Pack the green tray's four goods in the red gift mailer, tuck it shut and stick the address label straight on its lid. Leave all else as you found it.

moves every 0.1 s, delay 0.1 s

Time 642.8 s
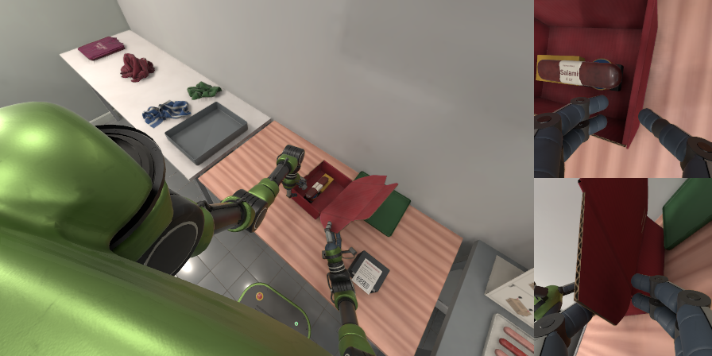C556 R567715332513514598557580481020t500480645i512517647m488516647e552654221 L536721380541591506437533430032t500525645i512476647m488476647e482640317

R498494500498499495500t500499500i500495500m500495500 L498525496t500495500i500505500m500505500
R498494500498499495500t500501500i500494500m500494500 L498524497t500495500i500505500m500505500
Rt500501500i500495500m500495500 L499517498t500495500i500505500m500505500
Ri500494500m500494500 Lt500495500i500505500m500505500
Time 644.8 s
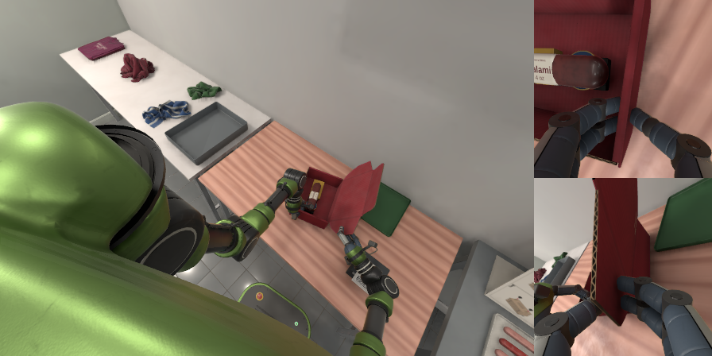C556 R578708326492538592580557483000t500487644i512501644m488503645e549654214 L536730356531594513465524409004t500514645i512493646m488493646e475650299

R516492498492487486500 L508500465495482501500
R515491499494487486500 L509500466495481501500
R514492499495487486500 L510500467494481500500
R513492500496487486500 L511499468494482500500
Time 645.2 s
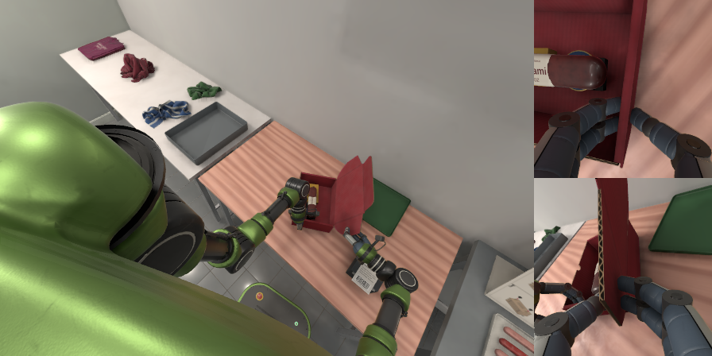C556 R584706325485549586591541493000t500487644i512502644m488502645e553654218 L539730344526596513486517402004t500514645i512493646m488493646e471652290

R511493501496487485500 L511500470494482500500
R510493502497487485500 L512499472495482500500
R508494503498487485500 L513500473495482500500
R507494504500487485500i500490495 L514499475495482499500
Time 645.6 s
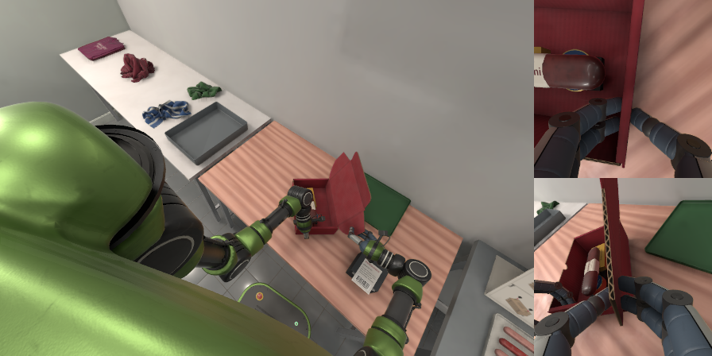C556 R587704325482555581596527503000t500487644i512502645m488502645e556654221 L542730335523596512504512401004t500514645i512493646m488493646e469653287

R506495504501487485500 L514500476494482499500
R505496504502487485500 L515500477494482499500
R504496504503487485500 L516499479495482498500
R503497504504487485500 L516499480495482498500
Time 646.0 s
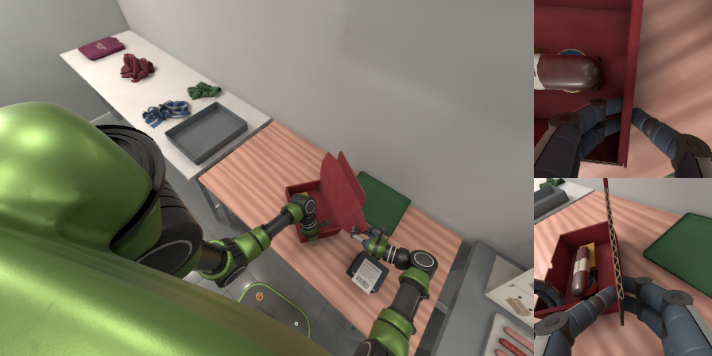C556 R590703327479558579598509519000t500487643i512502645m488502645e560653226 L548730327521597511527505404004t500515645i512493646m488493645e467653283

R503497505505487485500 L515500482495482498500
R501498504505487486500 L516500483495482497500
R501498505506487486500 L516500485495482497500
R500499505507487487500 L517499486495482497500t500483492i500511495m500510496
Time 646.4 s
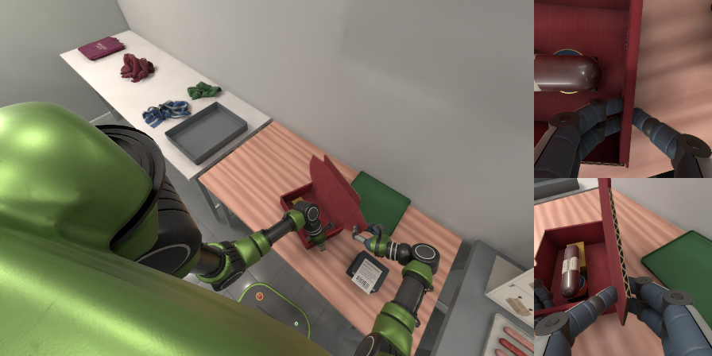C556 R591702328477557579594492533000t500488643i512503645m488502645e562653229 L553730321521597511546500411004t500515645i512494646m488494645e465654281

R499500504509487487500 L516499488495482497500
R499500504509488488500 L516499489496482496500
R499500504509488489500 L515499491496483496500
R499500504509489491500t500510496i500488494m500488494 L514499492497484496500
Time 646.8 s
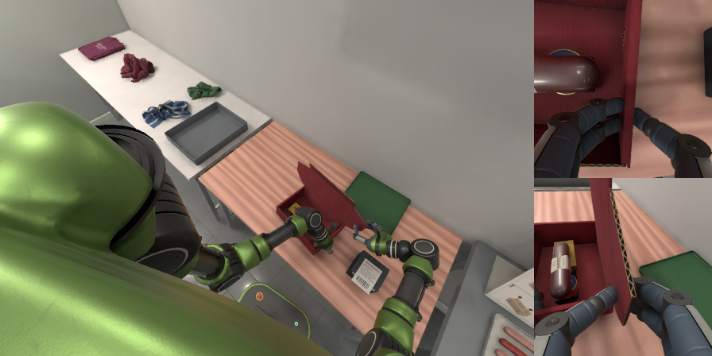C556 R591702330473553580586475545000t500488643i512503645m488502645e564652230 L559730317522597510563494423004t500515645i512494645m488494645e465654280

R498501503509490492500 L512499494497486497500
R498501503508491493500 L511500495497488497500
R498501502508492494500 L510500496498489497500
R497500502507493495500 L509500497498490497500
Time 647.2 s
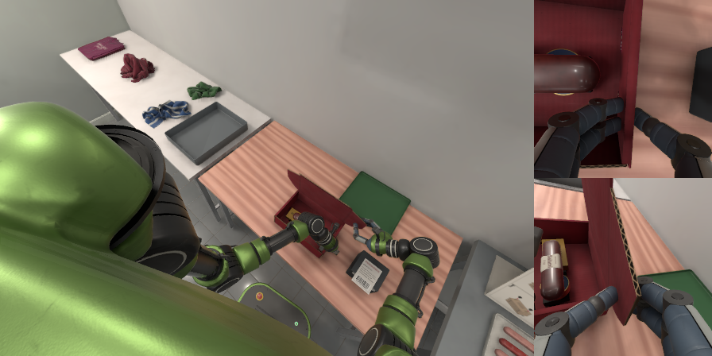C556 R591703331469548582578463551000t500488643i512503645m488502645e565652232 L563730316523597511574489434004t500515645i512494645m488494645e465654279

R497500501505495497500 L506499498
L503499498499496498500
Li500510497m500509497
hold
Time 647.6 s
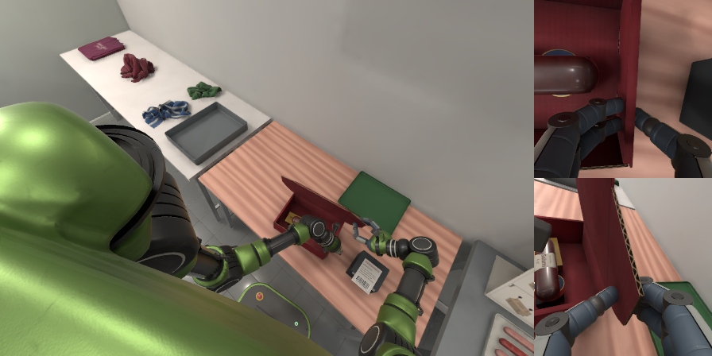C556 R590703332465544583574458553000t500488643i512503645m488502645e566651233 L565730315524596512579487440004t500515645i512494645m488494645e464654279

hold
R500499503498500501500t500507498i500490495m500491495
R501498506495500503500t500502499i500497498m500497498
R503497508493499504500t500499500i500501500m500501500
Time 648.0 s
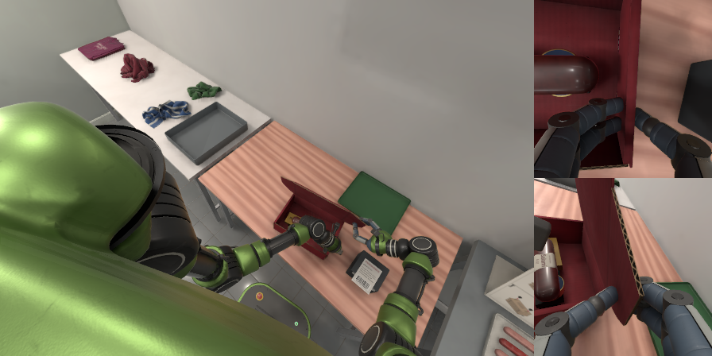C556 R590703332465545582574459554000t500487643i512503645m488502645e567651234 L565729315525596512580487441004t500515645i512494645m488494645e464654279

R504496508492498505500t500498500i500502500m500502500
R506496507491497505500t500497500i500503500m500503500
R508495505491496505500t500496500i500503500m500504500
R514493500492496504500t500488501i500516500m500517500
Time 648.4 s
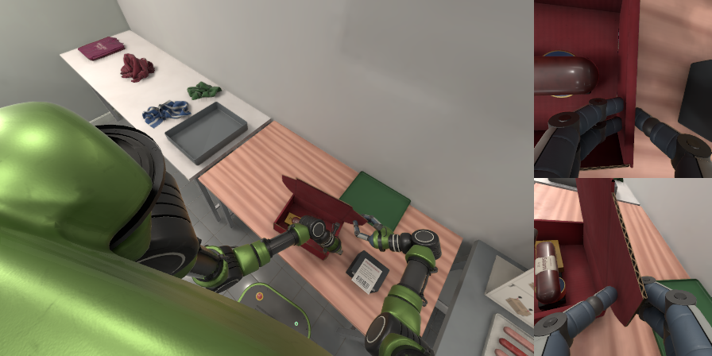C556 R592702335461550577574468559004t500485643i512506646m488506646e572648240 L565730315524596511579487441004t500515645i512494646m488494645e464654279

R519491496494498502500t500490502i500515501
R524489492497502500500t500495502i500513501m500513501
R525488489499505497500
R526487487500507496500
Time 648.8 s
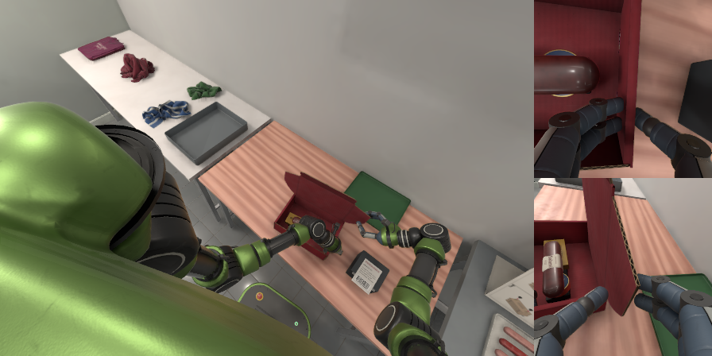C556 R597700334458554573574473562028t500475645i512520646m488520646e576646243 L565730315525596511579487441004t500515645i512494646m488494645e464654279

R524488487501508495500
R518491490
Lt500482491i500509497m500508497
hold
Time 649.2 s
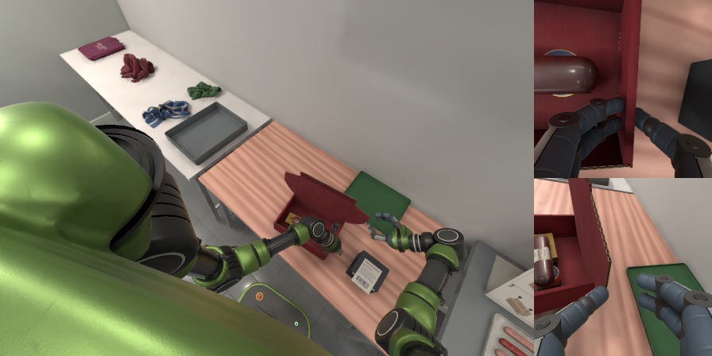C556 R606697330466555577577469556029t500476646i512523647m488522647e576648239 L565730315525596512579487441004t500515645i512494646m488494645e464654279

L499499500
R499499500
hold
hold
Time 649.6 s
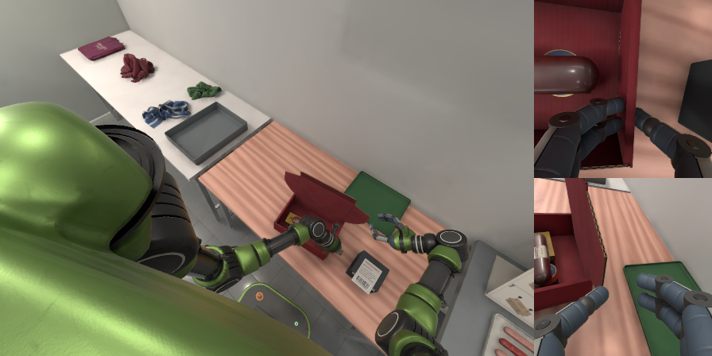C556 R607696330467555577577469555029t500476646i512523647m488522647e576648239 L565730315525596512579487441004t500515645i512494646m488494645e464654279

hold
R498498500
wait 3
R488484493503503493500t500497500i500503500m500503500 Lt500486493i500507498m500505498
R478468487505506487500 Lt500495498i500502499m500502499
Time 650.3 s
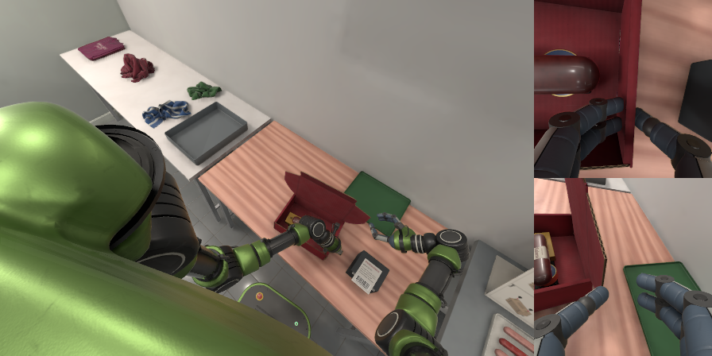C556 R606696330467555577577469555030t500476646i512523647m488523647e575648238 L565730315525596511579487441004t500515645i512494646m488494645e464654279

R466451486505508482500 Lt500501500i500499500m500499500
R460442491503508481500 L498496499t500502500i500498500m500498500
R456439499501506481500 L498485499t500502499i500496500m500497500
R454440506499505481500 L497474501t500499500i500499500m500499500
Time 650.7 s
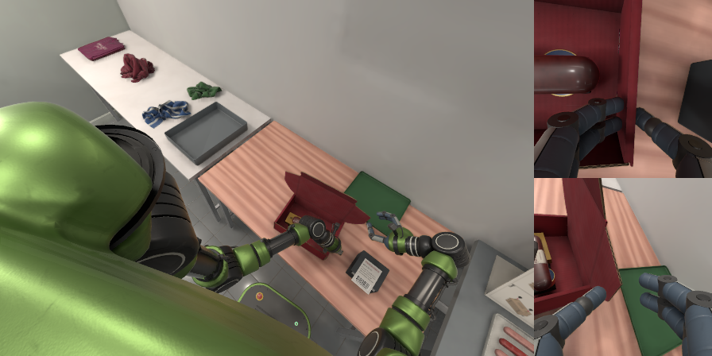C556 R597682327484557581574453548035t500473646i512525647m488525647e560653227 L565729315525596511579487440009t500518646i512492646m488492645e464654279

R452444513498505480500 L487470510499501499500t500504500i500494500m500493500
R449449518497505479500 L474474520497501498500t500511500i500486501m500486501
R446458523497505478500 L459483531495501496500t500508500m500486501
R444467527497506478500 L449491538494501494500t500503500
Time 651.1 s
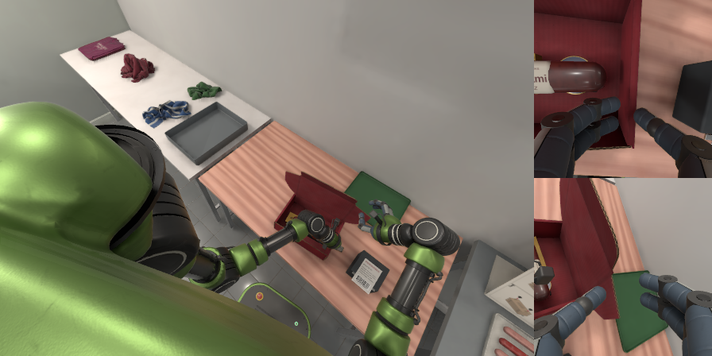C556 R584666331500560580566440546035t500473646i512525647m488525647e555654225 L562722318526596510579485440019t500522646i512486646m488486646e461654278

R444480530498507477500 L443496541494502493500
R446492533498507477500 L442497542494502493500i500498500
R448503535498507476500 L442495542494502493500t500499500
R449509537498507476500 L442493542494502494500
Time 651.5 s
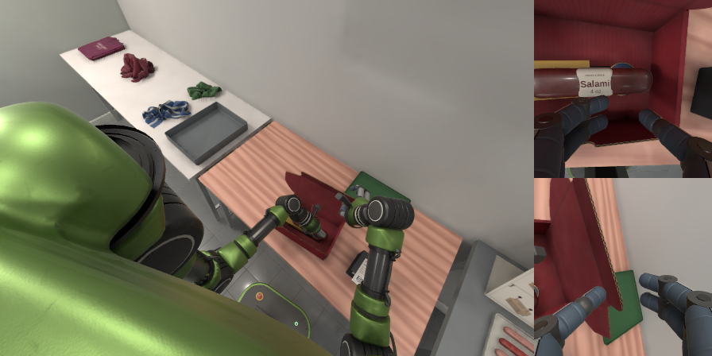C556 R566658341524560576550425543035t500473646i512525647m488525647e552653232 L543719332534594502576474440032t500526646i512477647m488477646e458654275

R449510539498507476500 L442492542495501494500
R451506537498507477500 L441494541495501494500
R464502527499505484500 L441502538494501493500
R479499514 L445509535494502492500
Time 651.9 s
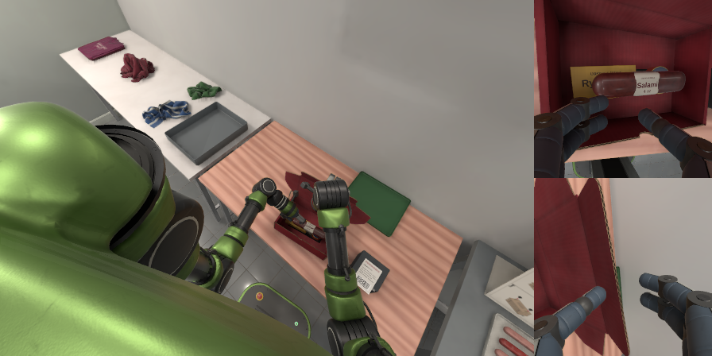C556 R550661354545553572532415542035t500473646i512525647m488525647e544650244 L525717345541591496572464441031t500525646i512476647m488476646e459654280

R493499503500500497500 L461510524495501494500
L479507512
hold
hold
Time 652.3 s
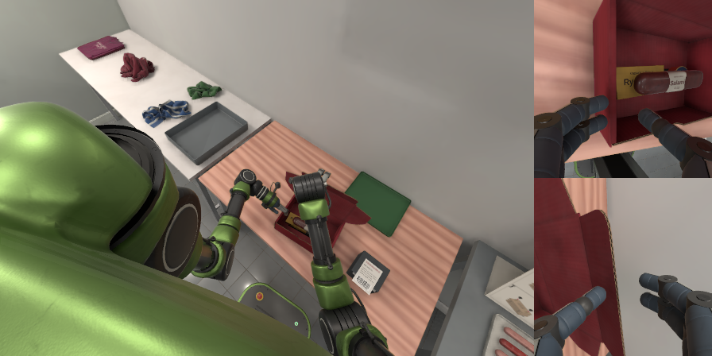C556 R547661356549551571528414542035t500473646i512525647m488525647e544649245 L513720352548587490569456442031t500525646i512476647m488476646e460654286

hold
hold
hold
hold
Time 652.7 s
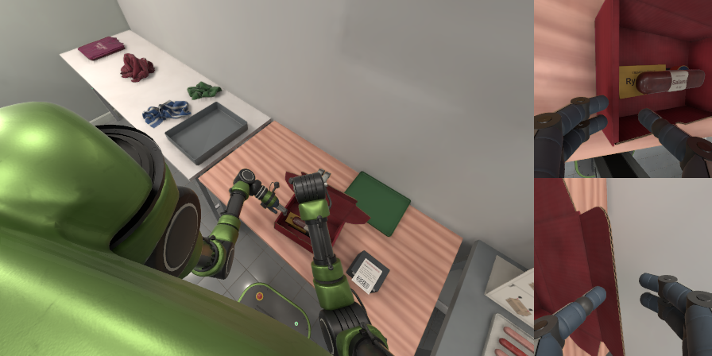C556 R547661356548551571528414542035t500473646i512525647m488525647e543649245 L512720353547588490569457442031t500525646i512476647m488476646e459654287

R501500499 L501500499
L501500499
hold
hold
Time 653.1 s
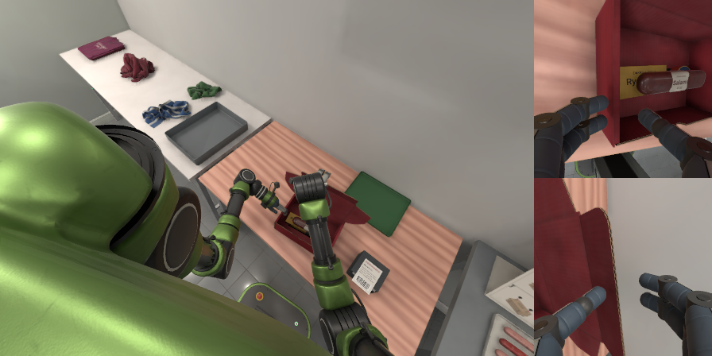C556 R547661356548551571528414542035t500473646i512525647m488525647e543649245 L513720353547588490569457442031t500525646i512476647m488476646e460654287

hold
R503509501499501501500t500505500i500496500m500495500 L500509499t500496500i500505500m500504500
R506518504497501502500i500495500 L501518499501501500500t500495500
R508526507496501503500t500506500i500495500m500495500 L501526498t500495500i500505500m500504500
R508527508496500503500t500506500i500495500m500494500 L501526498t500495500i500506500m500504500
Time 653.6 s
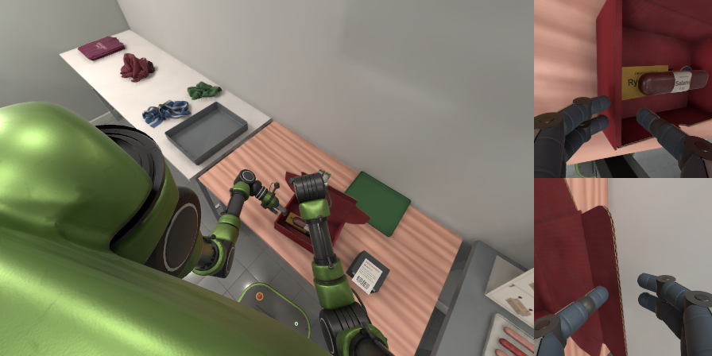C556 R548664357548552571529414543029t500477646i512523647m488522647e544649245 L513722353547588490569457442026t500522646i512479647m488479646e460653288

R506520505497500503500t500506500i500495500m500495500 L501519498t500495500i500505500m500504500
Rt500506500i500495500m500494500 Lt500495500i500506500m500504500
R501503499t500506500i500495500m500494500 L500503498t500495500i500506500m500504500
Rt500506500i500495500m500494500 Lt500499500i500506500m500504500
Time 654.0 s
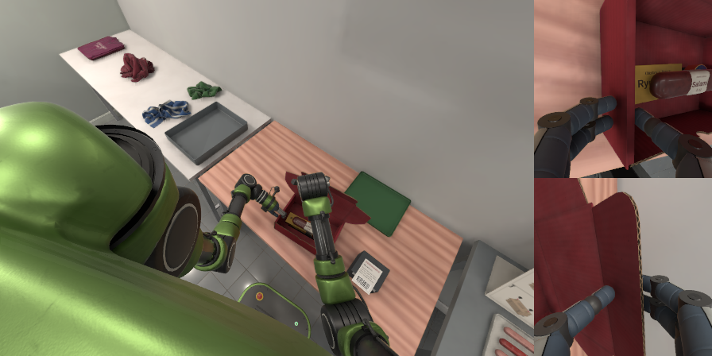C556 R550671359547556568532417546016t500483646i512517647m488516647e544649247 L513729352547588490569457441015t500517646i512485647m488483646e460653290

Rt500506500i500495500m500494500 Li500503500m500504501
R500500499501500499500t500506500i500495500m500494500 Li500500499m500505500
R499503497506500496500t500506500i500495500m500494500 Li500500499m500505500
R498505494511500492500t500500499i500495500m500499499 Lm500506499
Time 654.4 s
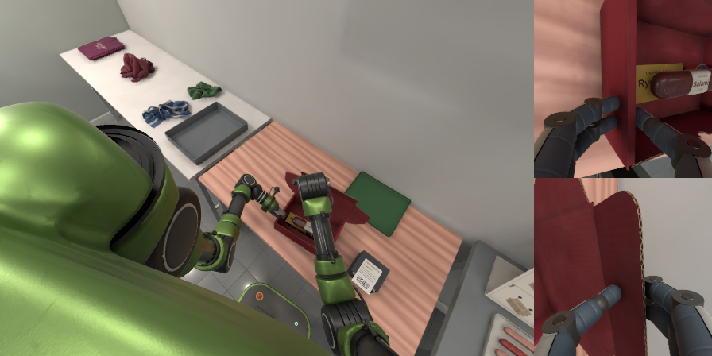C556 R550671359547556569532417546004t500490646i512511647m488510648e544649246 L513730353547588491569457441011t500516646i512488647m488488647e460653290

R496508491516500489500t500505497i500496498m500494497 Lt500493497i500506498m500505498
R495510490518500488500t500510495i500491496m500489495 Lt500486494i500511496m500509496
R494512489520500487500t500516492i500487493m500484493 Lt500481492i500514495m500513494
R494514489521500486500i500486494m500483493 Li500513495
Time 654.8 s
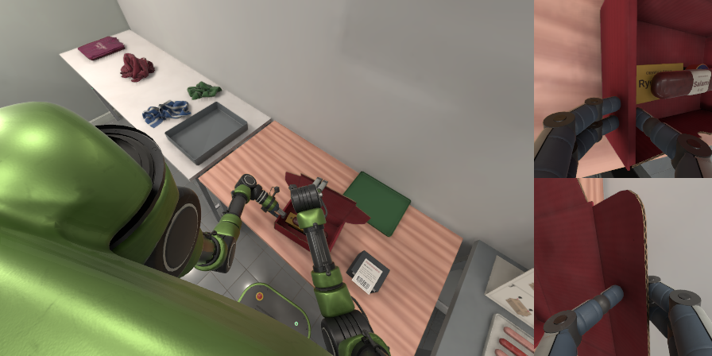C556 R549673357553538576522408531001t500493645i512511647m488510647e545652237 L513730353547588491569457441008t500515645i512490646m488490647e460653291

R495517490522500485500i500486494
R495519491522500485500 Lt500484493
R496520492520499486500
R497521493519499487500t500512494m500483492
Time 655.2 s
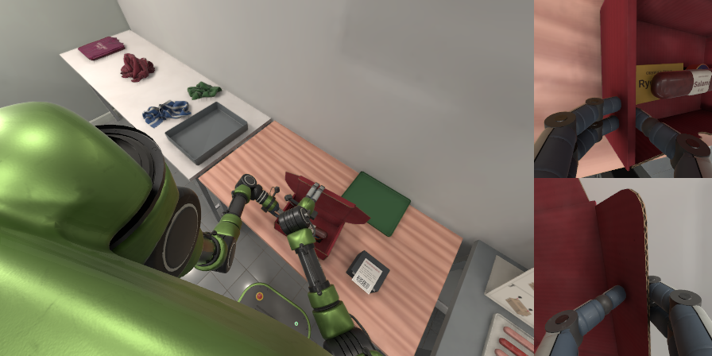C556 R547677355557510582506400508000t500495644i512510647m488510647e546653229 L513730353547588491569458441007t500514645i512490646m488490647e461653291

R499521495517499488500
R500520497516500489500
R500519498515500490500
R501518499514500491500
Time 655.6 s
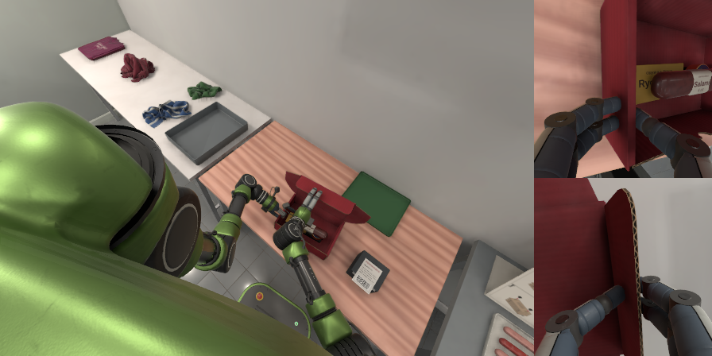C556 R547682354556486581492401489000t500494644i512509646m488509646e545653229 L513730353547588491569458441007t500514645i512490646m488490647e461653291

R502517500512499492500
R503517501511499493500
R504516503510500494500
R504515503509500494500
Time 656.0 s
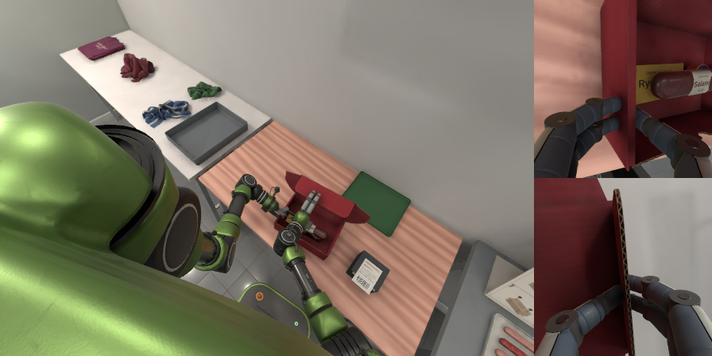C556 R547686355554470579483405475000t500494644i512509646m488509646e543652234 L513730353547588491569458441007t500514645i512490646m488490647e460653291

R503511502m500486494
hold
hold
hold
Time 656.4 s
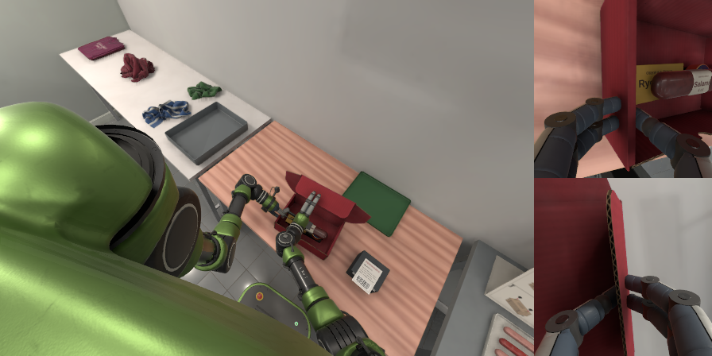C556 R548689356552462576479407469000t500494645i512509646m488509646e542651237 L513730353547588491569458441007t500514645i512490646m488490647e461653291

hold
hold
R502505501501500499500
R503507502502499499500t500510495i500491496m500489496
R501502500499499501500t500503499i500497499m500496499
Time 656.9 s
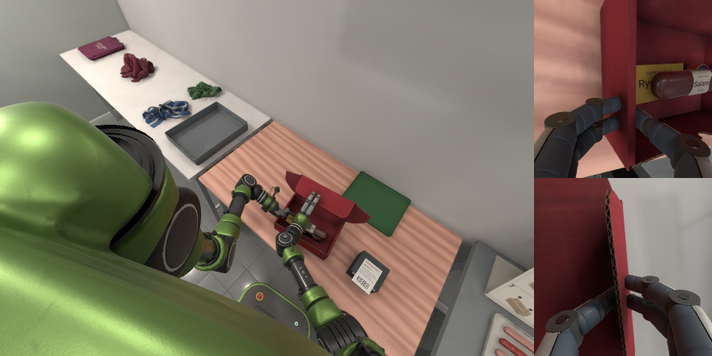C556 R548689356552462576479408468000t500494645i512509646m488509646e542651238 L513730353547588491569458441007t500514645i512490646m488490647e460653291

R498495496495499504500t500499500i500501500m500501500
R496487492491500506500t500498500i500502500m500502500
R496483491489500507500t500497500i500503500m500503500
R497480492489500507500t500496499i500503499m500503499
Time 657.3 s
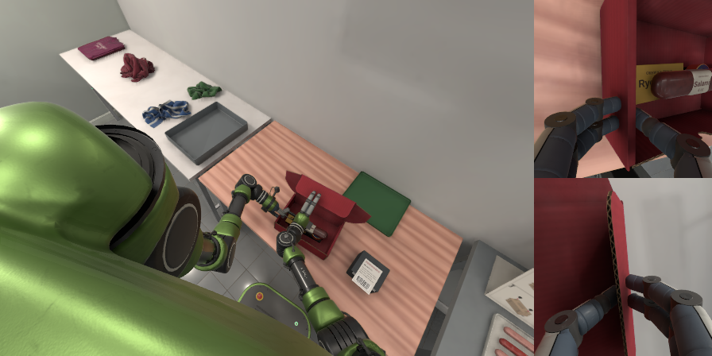C556 R547688355553467578482406473003t500492645i512512646m488512647e543652233 L513730353547588491569457441007t500514645i512490646m488490647e460653290

R498480494490500507500t500487500i500511499m500511499
R499480497490500507500t500484500i500516499m500516499
R499481498490500507500t500487501i500517500m500516500
R500486499492500506500i500507500m500507500
